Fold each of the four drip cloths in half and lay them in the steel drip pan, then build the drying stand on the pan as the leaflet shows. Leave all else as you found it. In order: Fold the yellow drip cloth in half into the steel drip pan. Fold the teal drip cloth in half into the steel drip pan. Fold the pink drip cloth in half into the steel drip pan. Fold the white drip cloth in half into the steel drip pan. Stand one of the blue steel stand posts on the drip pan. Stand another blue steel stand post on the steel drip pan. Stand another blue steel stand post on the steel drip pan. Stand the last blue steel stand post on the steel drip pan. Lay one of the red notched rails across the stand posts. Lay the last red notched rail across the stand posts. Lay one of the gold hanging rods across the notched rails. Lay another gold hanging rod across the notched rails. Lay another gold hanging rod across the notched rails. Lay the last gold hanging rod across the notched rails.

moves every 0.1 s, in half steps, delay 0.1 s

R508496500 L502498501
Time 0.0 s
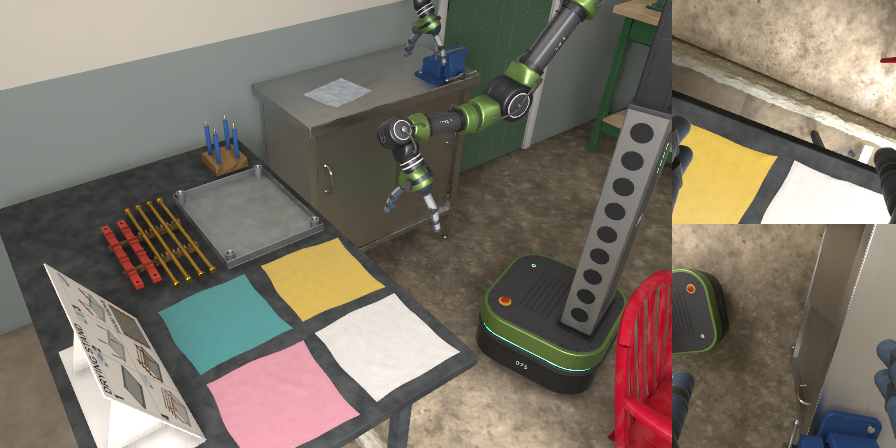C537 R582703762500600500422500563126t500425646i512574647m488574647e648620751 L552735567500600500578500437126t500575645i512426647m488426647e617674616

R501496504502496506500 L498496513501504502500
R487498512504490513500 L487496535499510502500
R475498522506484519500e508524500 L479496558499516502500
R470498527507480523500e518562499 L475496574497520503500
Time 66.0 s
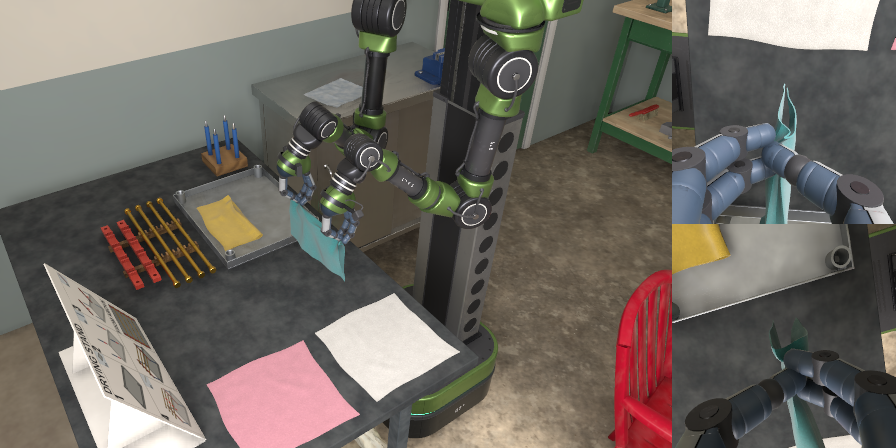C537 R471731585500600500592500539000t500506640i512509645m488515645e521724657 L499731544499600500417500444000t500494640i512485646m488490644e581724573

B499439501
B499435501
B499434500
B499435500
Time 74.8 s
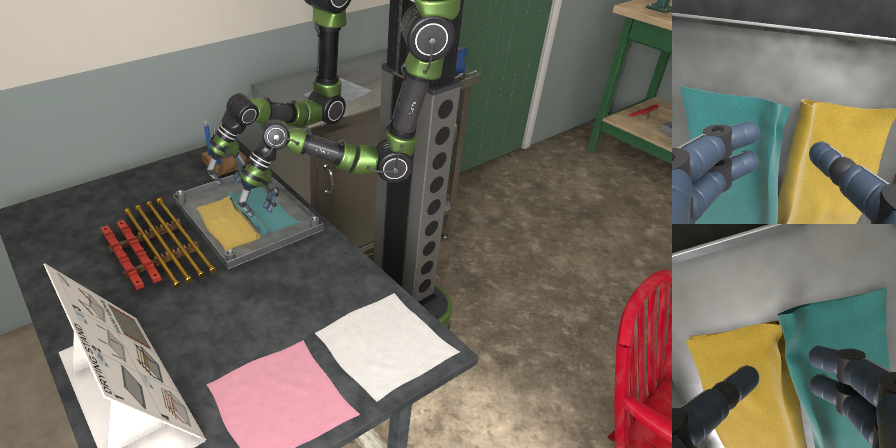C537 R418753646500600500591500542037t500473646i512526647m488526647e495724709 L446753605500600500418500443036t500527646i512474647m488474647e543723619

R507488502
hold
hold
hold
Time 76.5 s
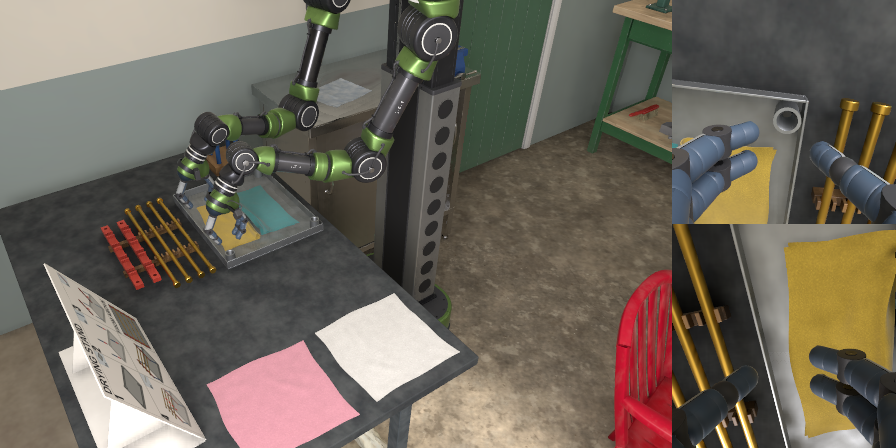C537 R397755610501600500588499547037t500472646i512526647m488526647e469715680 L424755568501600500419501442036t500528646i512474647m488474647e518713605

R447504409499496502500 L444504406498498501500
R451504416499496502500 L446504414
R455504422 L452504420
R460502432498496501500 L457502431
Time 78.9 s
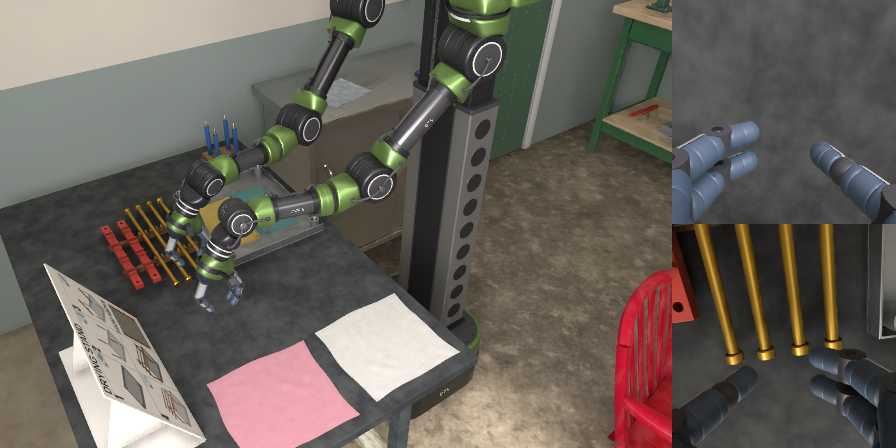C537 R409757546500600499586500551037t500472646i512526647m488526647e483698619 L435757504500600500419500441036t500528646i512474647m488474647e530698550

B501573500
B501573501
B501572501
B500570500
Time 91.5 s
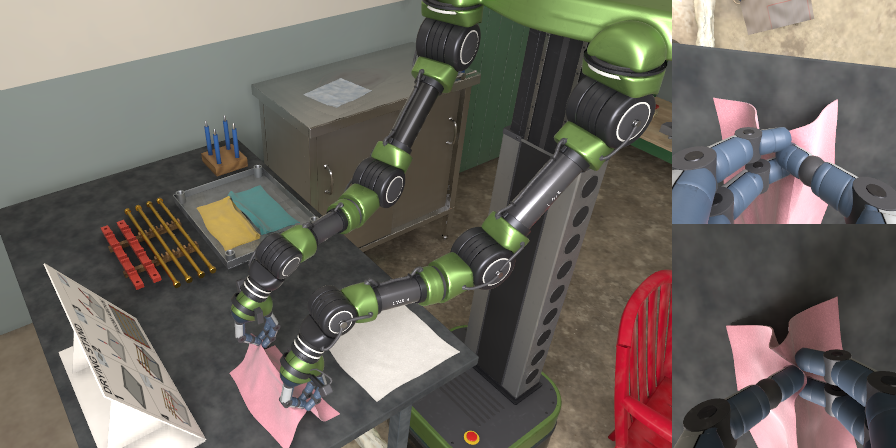C537 R455754478500600500586501550000t500505641i512516645m488516645e528698553 L484754437500600500418500443000t500503641i512496642m488501646e577700485

R498442513 L500440515
R498442513 L500440515500498500500
R498440513500502500500 L500440515
R498440513 L500442515
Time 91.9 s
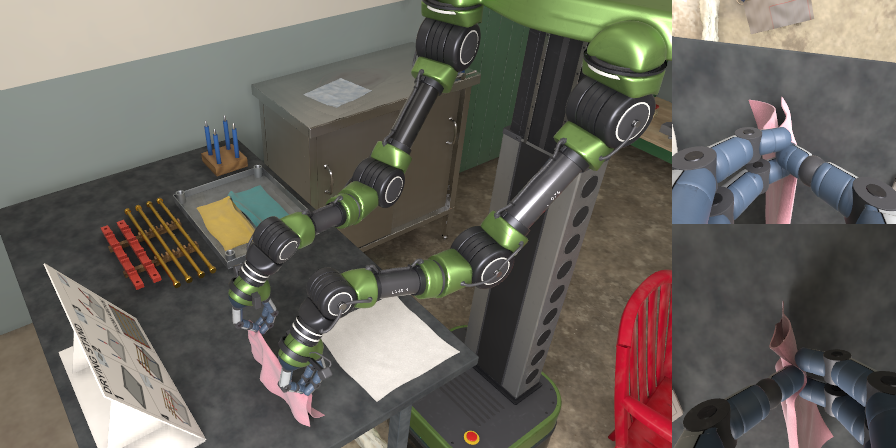C537 R455744480500600500586500550000t500505641i512516645m488516645e527699554 L484744439500600500418500443000t500503641i512496642m488501646e577700486

R498444515 L501444516
R503458524500502500500 L505458526
R509472539502504499500 L511472538
R517484553 L517484553
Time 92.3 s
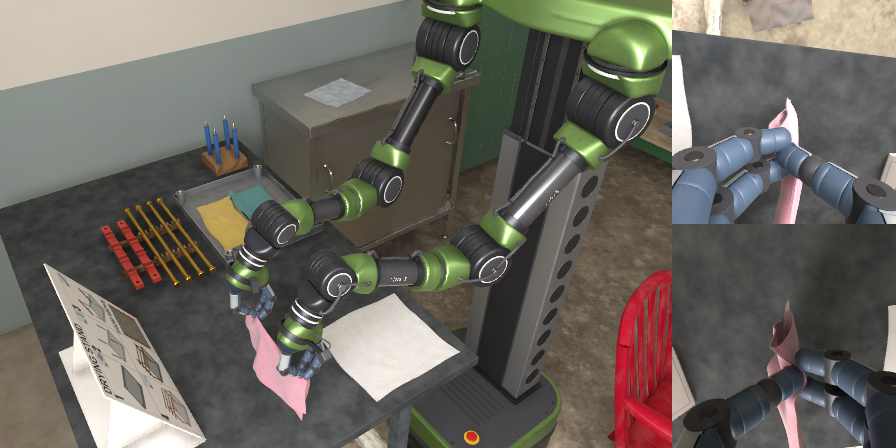C537 R455737483500600500587500549000t500505641i512516645m488516645e528700555 L484737443500600500418500443000t500503641i512496642m488501646e576701487

R521486565500506500500 L521488567
R523488574500506500500 L524488576500502500500
R526488582500508500500 L528488582
R525488586 L527486586
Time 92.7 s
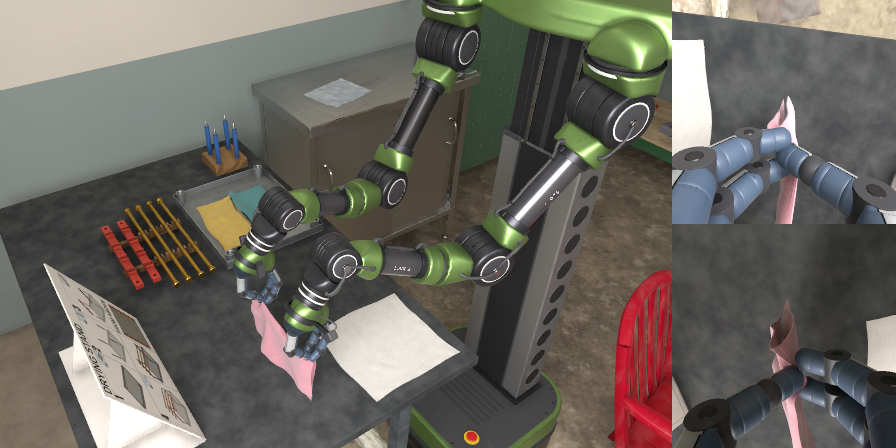C537 R458735495499600500589501546000t500505641i512516645m488516645e532706562 L487735455499600500418499443000t500503641i512496642m488501646e580705493

R525488588502508499500 L527486588
R527486588 L528488590
R527486588501508498500 L529488587502502499500
R526488582499506498500 L528488583
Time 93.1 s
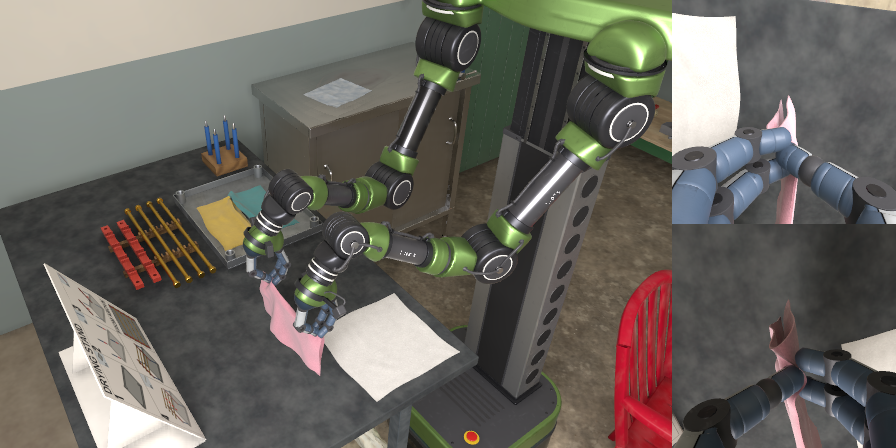C537 R462733509500600500590500543000t500505641i512516645m488516645e536712571 L492733469499600500417499444000t500503641i512496642m488501646e585709499

R522488577500508500500 L526488576
R521490567 L522490569
R519490557502504499500 L519492557499502498500
R513494538 L513494538
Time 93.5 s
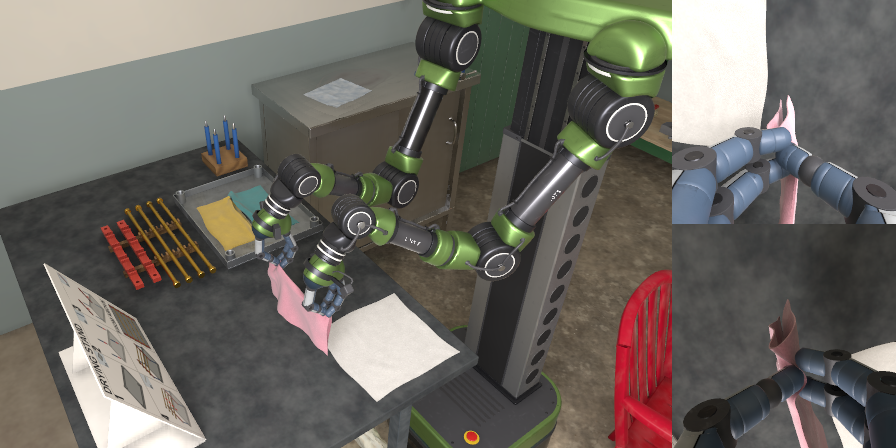C537 R465731522500600500592500539000t500505641i512516645m488516645e541716577 L495732482500600500417500444000t500503641i512496642m488501646e588712504

L507496519
R504498505500502500500
hold
hold
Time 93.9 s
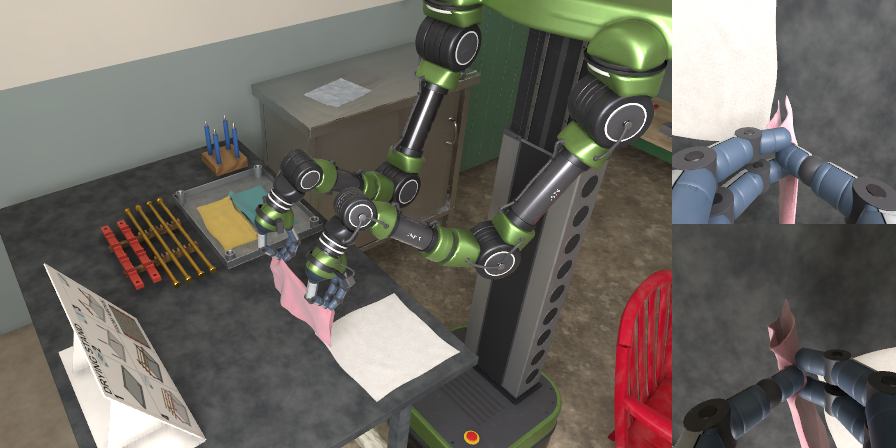C537 R466731523500600500592500539000t500505641i512516645m488516645e541716578 L496731483500600500417500445000t500503641i512496642m488501646e588712505

hold
Rt500515491
B500498500
B500493500
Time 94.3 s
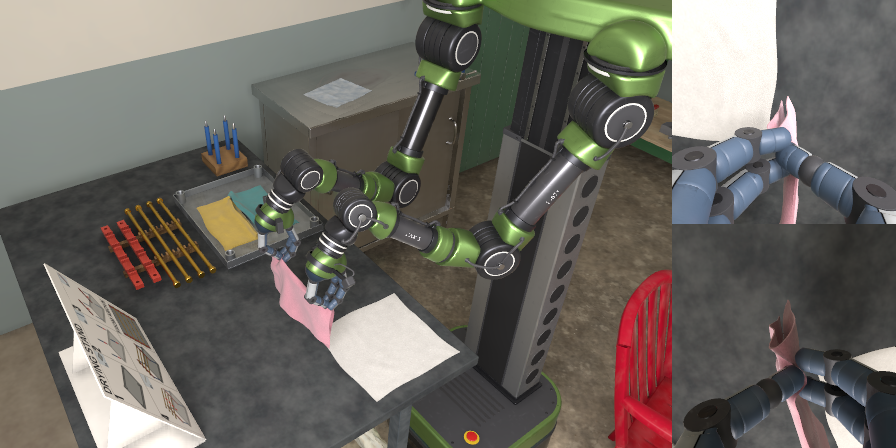C537 R466731523500600500592500538000t500505641i512516645m488516645e541716579 L496731483500600500417500445000t500503641i512496642m488501646e588712505

B500486500
R499500504m500485494 B500477500
B500469500
B500462500
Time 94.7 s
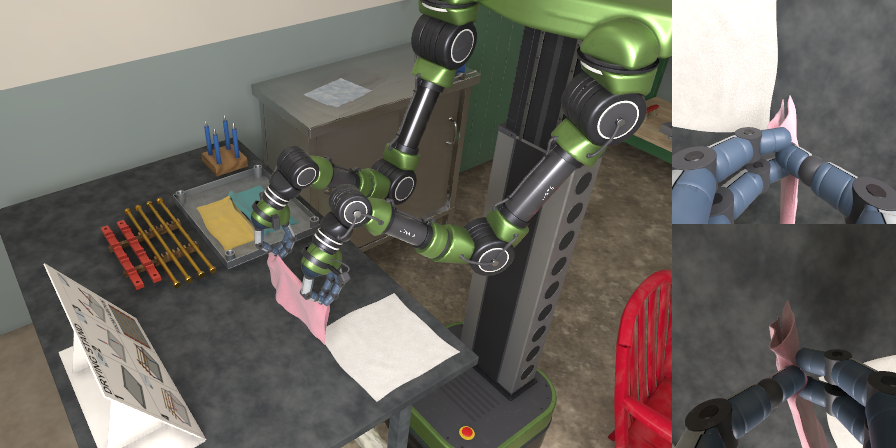C537 R461731529500600500592500538000t500506641i512517645m488516645e536716585 L491731489500600500417500445000t500503641i512496642m488501646e583712512

B499456500
B499450500
B499444500
B500439500
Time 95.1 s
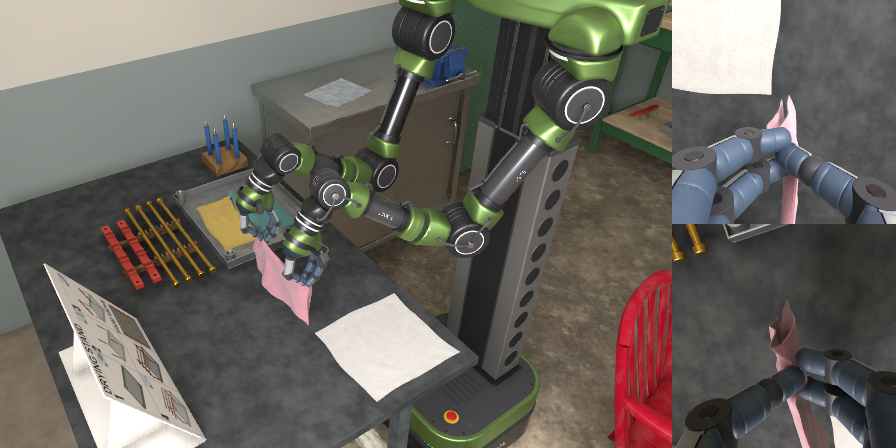C537 R450731546500600500592500538000t500506641i512517645m488516645e525716602 L480731506500600500417500445000t500503641i512496642m488501646e572712529

B500435500
B500432500
B499430500
B499429500
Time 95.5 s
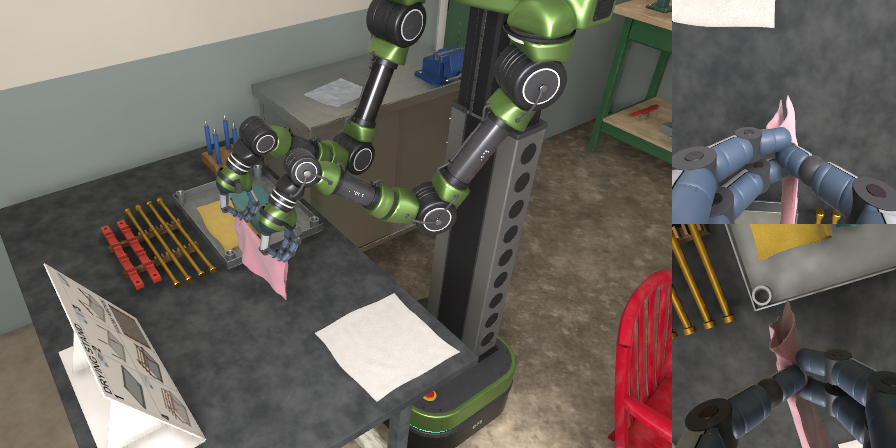C537 R434731569500600500592500538000t500506641i512517645m488516645e509716625 L463731529500600500417500445000t500503641i512496642m488501646e556712551

B499428500
B499428499
B499429499
B500432500
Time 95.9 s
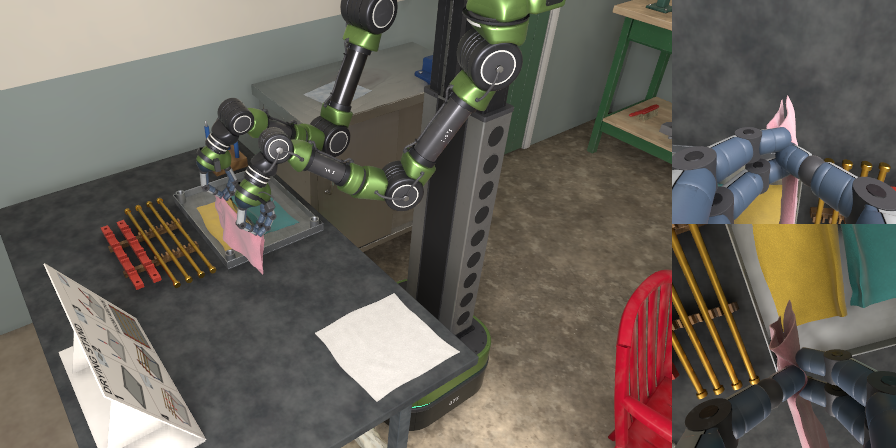C537 R417731594500600500592500538000t500506641i512517645m488516645e493716649 L447731554500600500417500445000t500503641i512496642m488501646e539712576

B500435500
B500439500
B499444500
B499449500
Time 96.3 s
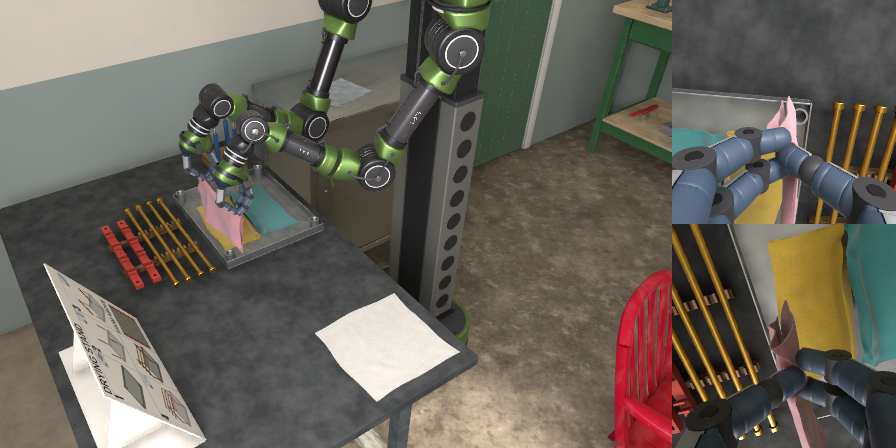C537 R402731615500600500592500538000t500506641i512517645m488516645e478716670 L432731575500600500417500445000t500503641i512496642m488501646e525712597

B499455500
B500461500
B500469500
B500476500
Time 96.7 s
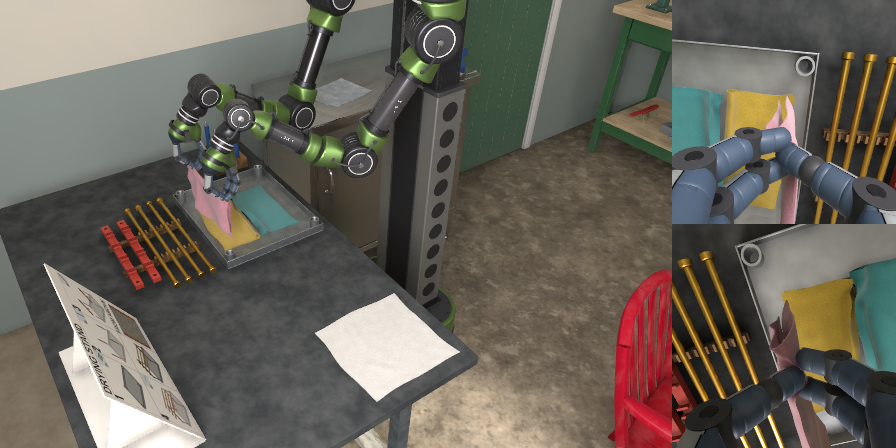C537 R392731630500600500592500538000t500506641i512517645m488516645e469716684 L422731590500600500417500445000t500503641i512496642m488501646e515712610

B500484500
B500492500
hold
hold
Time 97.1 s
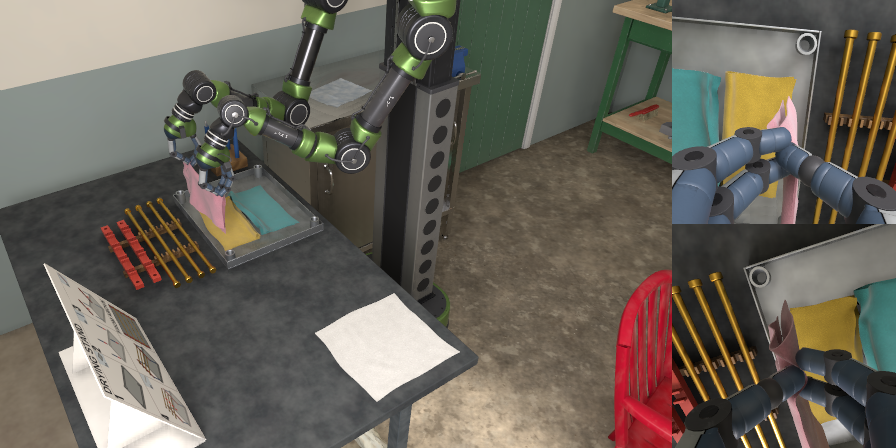C537 R390731632500600500592500538000t500506641i512517645m488516645e466716687 L420731592500600500417500445000t500503641i512496642m488501646e513712614

hold
hold
hold
R495508497 L495506497
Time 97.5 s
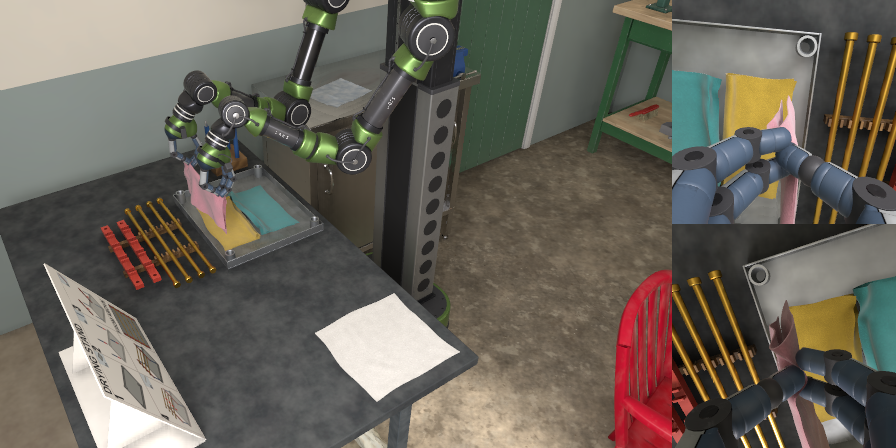C537 R391731632500600500592500538000t500506641i512517645m488516645e466716687 L420731592500600500417500445000t500503641i512496642m488501646e513712614

R492518488 L492516488
R488530479 L488526479
R485534475 L485532475
R483536478 L483532476
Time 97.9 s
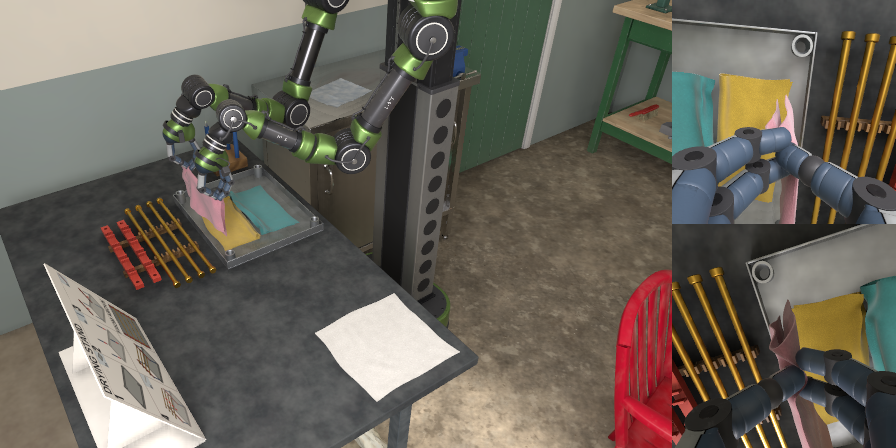C537 R388736629500600500592500538000t500506641i512517645m488516645e465716686 L418736589500600500417500445000t500503641i512496642m488501646e512712613

R486532481 L486530479501498502500
R490534488 L490530486
R498536494 L498534494
R512538505497500505500 L512538505497500503500
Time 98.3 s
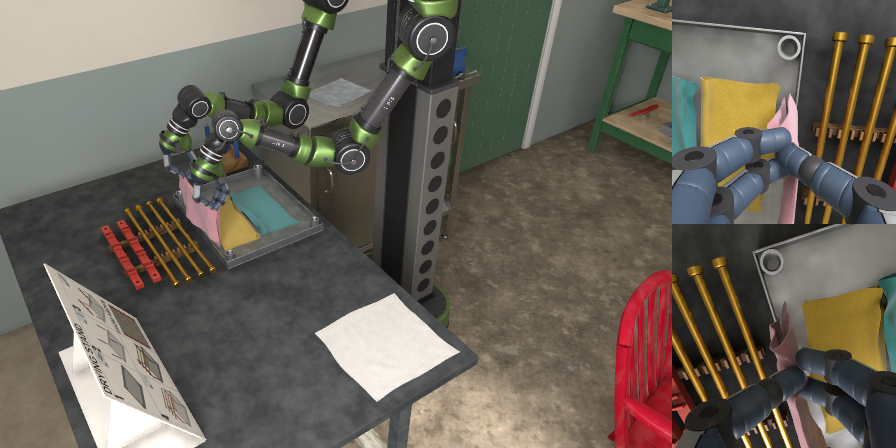C537 R386742627500600500592500538000t500506641i512517645m488516645e465716686 L416741587500600500417500444000t500503641i512496642m488501646e512711612

R525538516496500507500 L525540514496500507500
R534534524495500510500 L535536521493500510500
R536526525493500510500 L538528524493500510500
R538522524493500510500 L539524526493500510500
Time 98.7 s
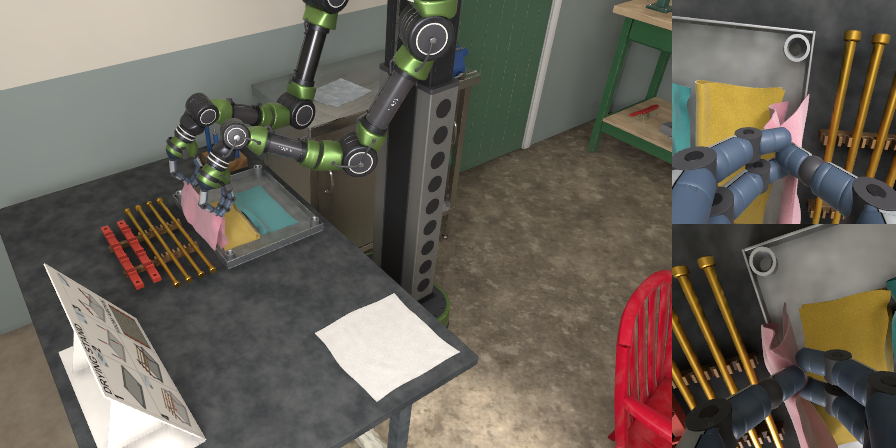C537 R391747629496600497592505538000t500506641i512517645m488516645e472719691 L420747589495600497417495444000t500503641i512496642m488501646e520716614

R536522523493500510500 L536522525493500510500
R536524523493500510500 L536524523493500510500
R534524524493500510500 L536526523493500510500
R534524525493500510500 L536526523495500510500
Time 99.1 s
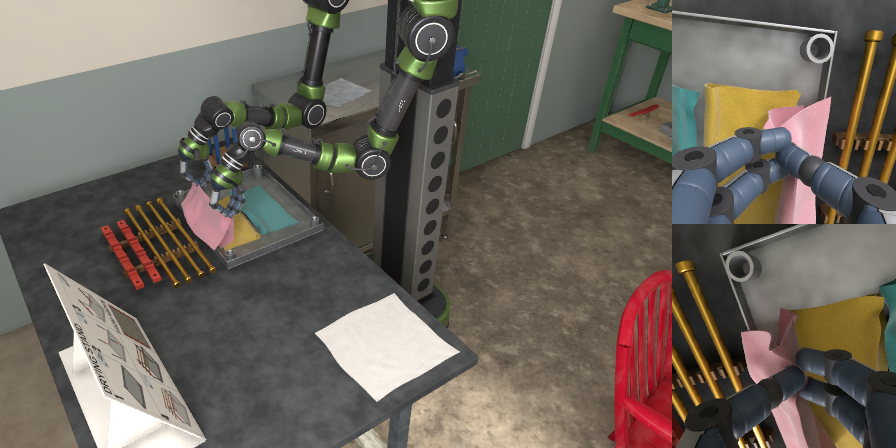C537 R396751633490599493592512538000t500506641i512517645m488516645e481722698 L426751593490599493418487445000t500503641i512496642m488501646e529719617

R534526524495500510500 L534528524495500510500
R534528524495498510500 L533528522495500510500t500486492
R533528522495498510500 L533530520493500510500
R533530520493500510500 L531530520493500510500
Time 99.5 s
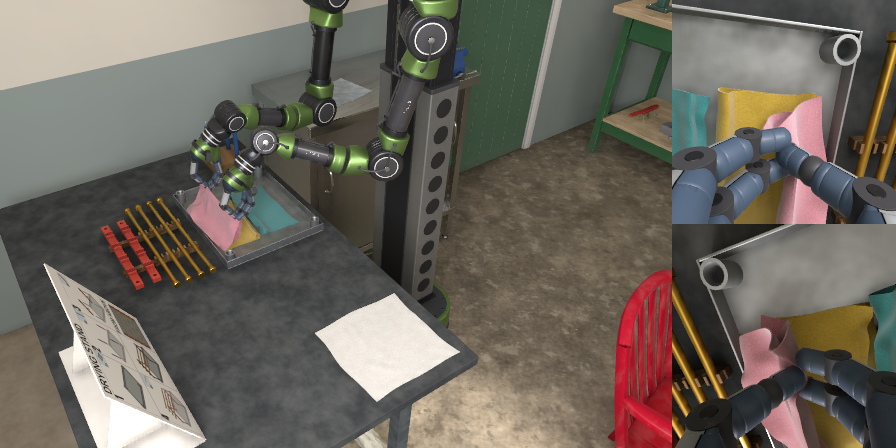C537 R401756637484598490591519538000t500506641i512517645m488516645e489724705 L431755597484598490419481445000t500503641i512496642m488501646e538722619

R531530520493500510500 L531532520492500509500
R531532520493500510500 L531532520493500510500
R528532519493500510500 L528532519493500510500
R528532519493500510500 L528534517493500510500
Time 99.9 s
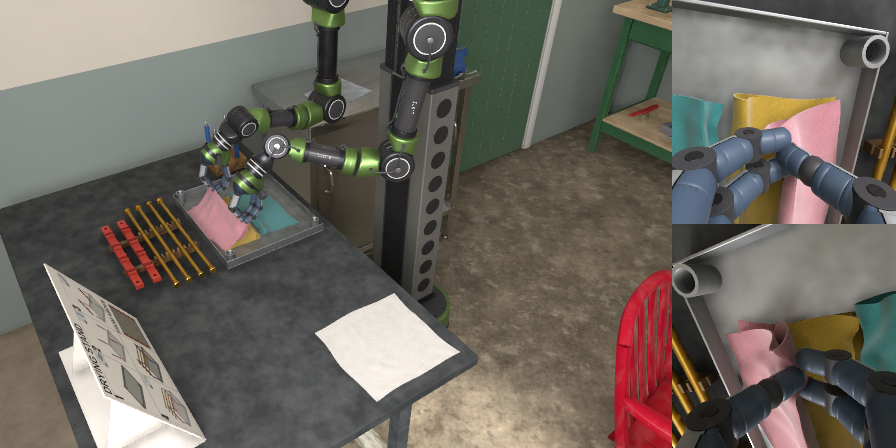C537 R406761640479597486589525537000t500506641i512517645m488516645e496724712 L435761600479597485420474446000t500503641i512496642m488501646e547723620

R526532518493500510500 L528534517495500510500
R526532518493500510500 L526536518495500510500
R523534516493500510500 L523534516495500510500
R523534514493500510500 L523536514493500510500
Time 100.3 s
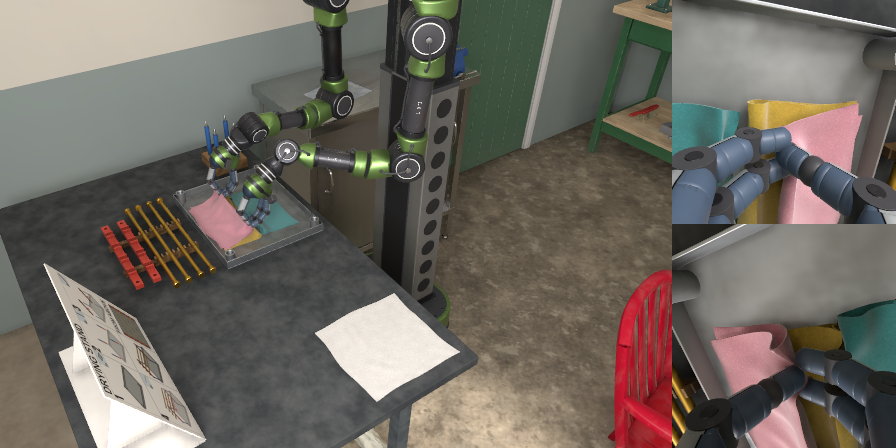C537 R410767643472594481588533535000t500506641i512517645m488516645e503723718 L439767603473594481422467447000t500503641i512496642m488501646e554724621

R520532513492500509500 L520534513493500510500
R515524510 L515526510
R510512505497500503500
hold
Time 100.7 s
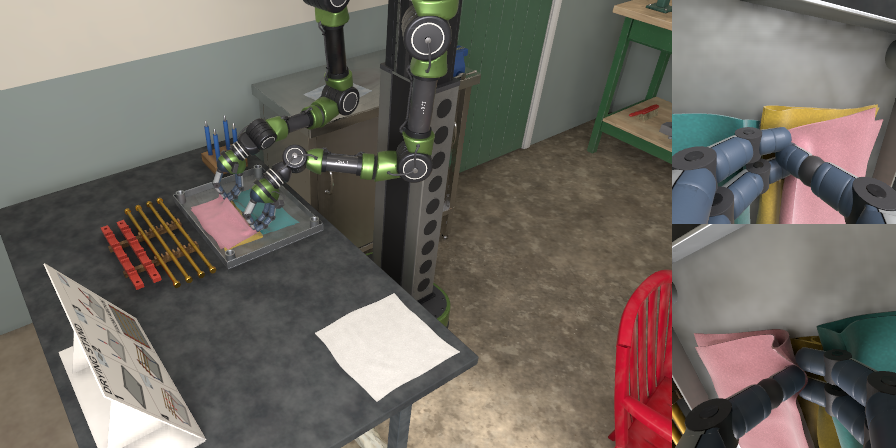C537 R412771644469593478586537534000t500506641i512517645m488516645e507723722 L442771604469593479423463448000t500503641i512496642m488501646e558724621

hold
L502498499
hold
hold
R503496503507500494500 L505496503504500493500
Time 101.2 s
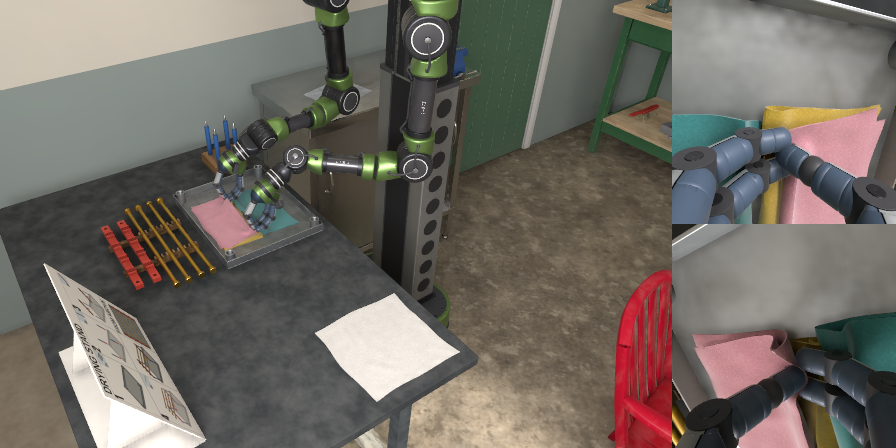C537 R412771644469593478586537534000t500506641i512517645m488516645e507723722 L442771604469593479423463448000t500503641i512496642m488501646e559724621

R506494505511500487500 L507494504509500487500
R505490503513500482500t500506496i500488496m500489497 L505490503513500482500t500493496i500501499m500509494
R502490501515500479500t500491502i500493499m500494499 L502490501515500479500t500503502i500496503m500496499
R502490499515500479500t500480504i500502501m500502501 L500490500515500479500t500516505i500486505m500488500
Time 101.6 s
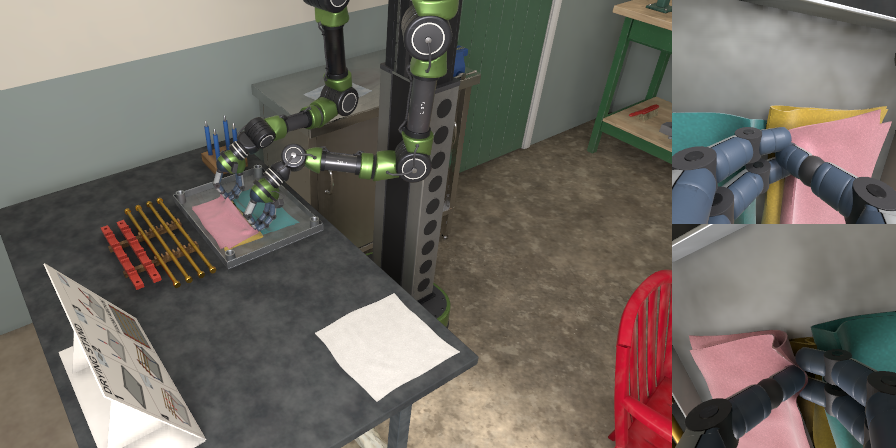C537 R413770645477596485589527536000t500504641i512516646m488515645e504723719 L442770605477596485420472446000t500503641i512495642m488500645e555724621

R500492500513500480500t500474504i500504501m500504501 L500492500513500480500t500518505i500486504m500481501
R502494501512500482500t500477504m500506502 L502494499512500482500t500515503m500484501
R503494503512500484500t500489502i500503501m500503501 L505494503512500484500m500489501
R508492506510500485500t500497500 L510494505510500485500t500502500
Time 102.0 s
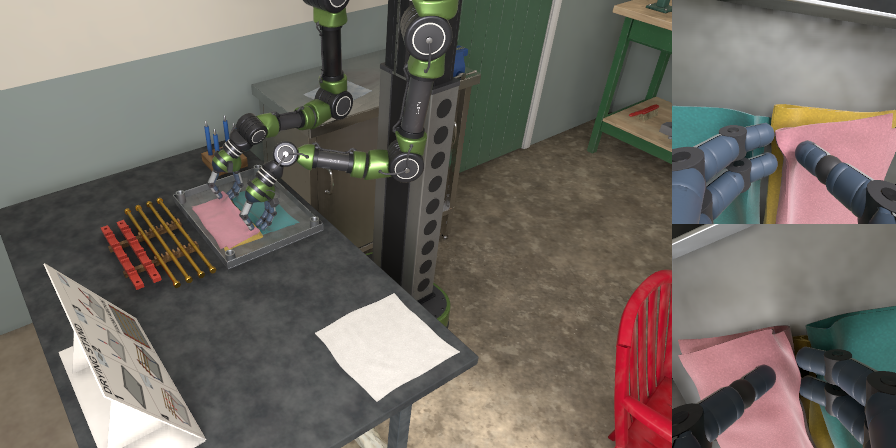C537 R413769645487599491591516538022t500480645i512519646m488519647e499724715 L442770605487599491418484445019t500520645i512482646m488484646e550724620

R513492509509500487500t500501500 L513492509509500487500
R518490512507500488500 L516490512509500487500
R520486511507500490500t500501500 L518486513507500490500
R518478512507500490500 L518480512507500490500
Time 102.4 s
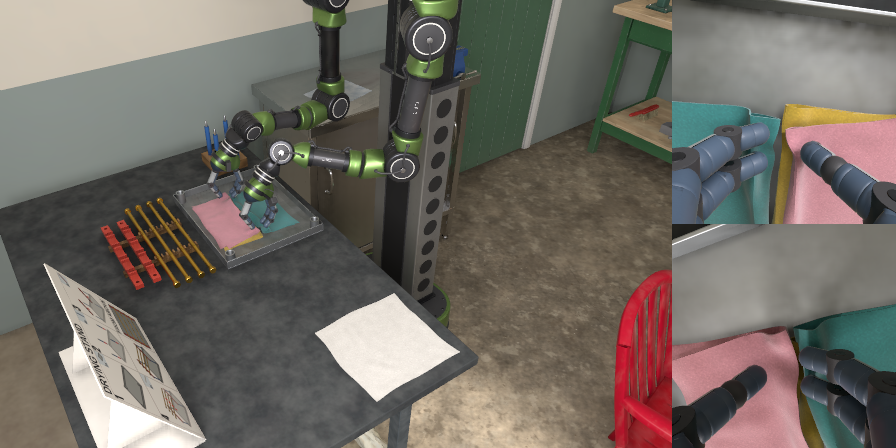C537 R415768646494600496592507538023t500479646i512519647m488519647e498724713 L444768606494600496417493444022t500521645i512481646m488481646e548724620

R515472508507500490500t500499500i500501500m500502500 L515472508507500490500t500501500i500498500m500498500
R511468503506498492500 L511468503
R510466499t500497500i500504500m500504500 L508466498t500503500i500496500m500496500
R511462495t500497500i500503500 L509462493
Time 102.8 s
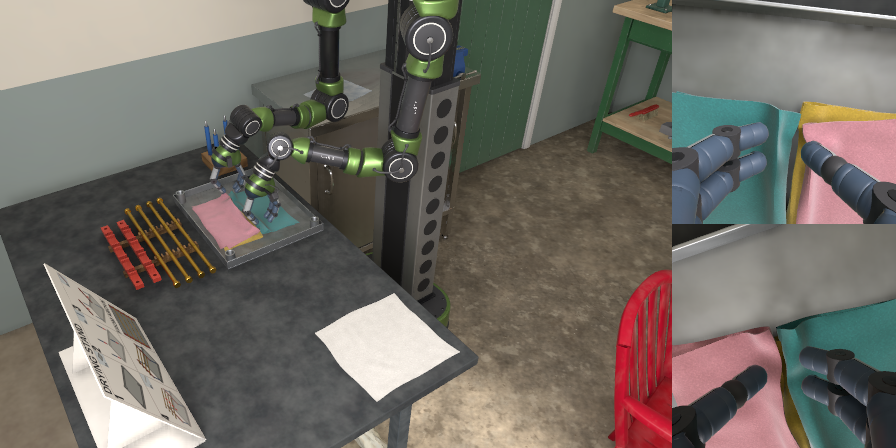C537 R417763647499600500592501539025t500478646i512520647m488521647e496724712 L447764607499600500417499444025t500522645i512479646m488479646e547723620

R510458493500498500500t500497500i500504500m500503500 L507458490t500504500i500496500m500496500
R512456492500496500500t500497500i500503500m500503500 L509454487500498500500
R512456490t500496500i500504500m500503500 L507454488t500504500i500497500m500496500
R510458491500496500500m500503500 L505458490
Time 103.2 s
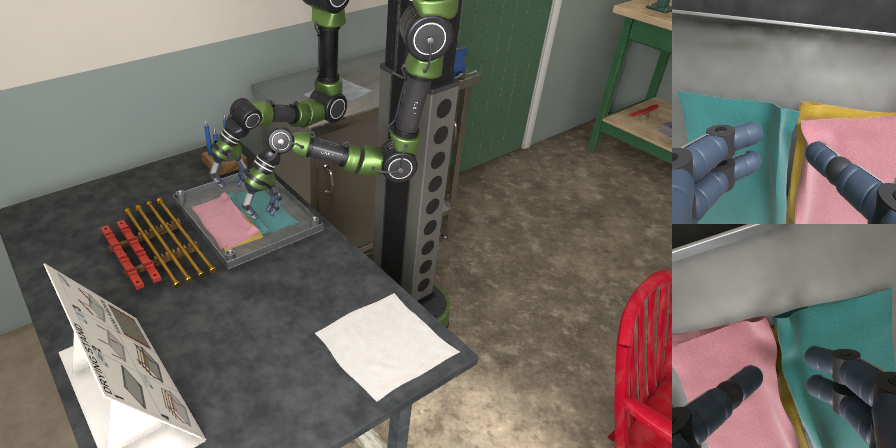C537 R419757646499600500591501541033t500474646i512525647m488525647e495724711 L448757605499600500417499444033t500526645i512475647m488475646e546723620

R509464493 L506466492499498498500i500498500m500498500
R507476496 L505478494
L503488497
hold
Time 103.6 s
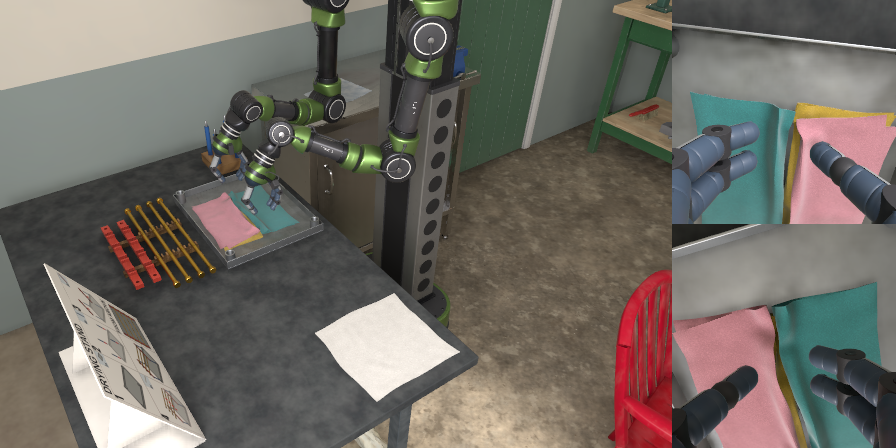C537 R420752645499600500591501542037t500472646i512527647m488526647e494724710 L448752604500600500418500443037t500528646i512474647m488474646e545723620

hold
hold
L493506496502500499500
L483514492503500497500
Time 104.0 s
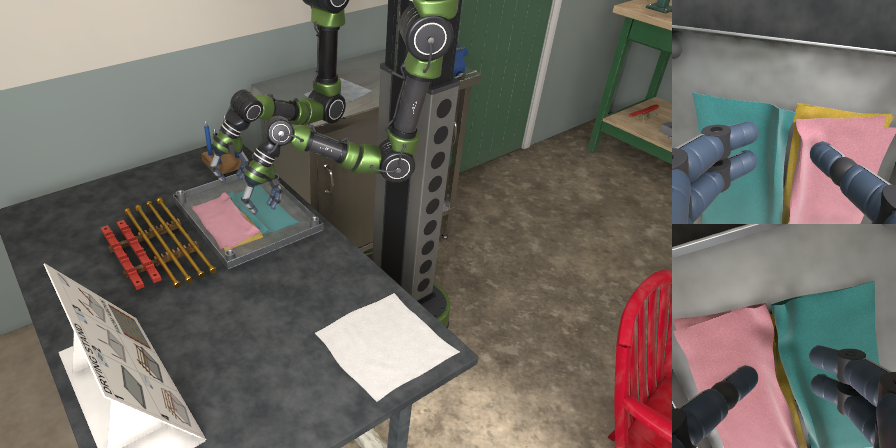C537 R420752645500600500591500542037t500472646i512527647m488527647e494724710 L448752604500600500418500443037t500528646i512473647m488474646e545723620

L471522487507500494500
L465528485507500490500
L460532482507500490500
L457536481507500490500
